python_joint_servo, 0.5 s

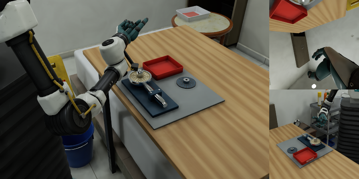R joints -8 25 102 -85 0 -24, 514 -303 279, 82 -36 45, 57 63 -52, 50, tips 15 15 124, 24 79 126, 6 79 125, -10 40 66, -21 39 60. Torso joints 441. Base. Camera -399 -722 696, 72 36 -60, 44 -90 -2
arm.servo_j([-0.148, 0.434, 1.785, -1.482, 0.002, -0.426])
arm.gripper.move(0.050)
arm.move_thumb(0.015, 0.015, 0.124)
arm.move_index(0.024, 0.079, 0.126)
arm.move_middle(0.006, 0.079, 0.125)
arm.move_ring(-0.010, 0.040, 0.066)
arm.move_little(-0.021, 0.039, 0.060)
torso.move(0.441)
base.move(0.000, 0.000, 0.000)

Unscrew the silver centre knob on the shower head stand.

arm.servo_j([-0.116, 0.329, 1.799, -1.150, -0.198, -0.623])
arm.gripper.move(0.049)
arm.move_index(0.024, 0.080, 0.126)
arm.move_middle(0.006, 0.078, 0.125)
arm.move_ring(-0.010, 0.041, 0.066)
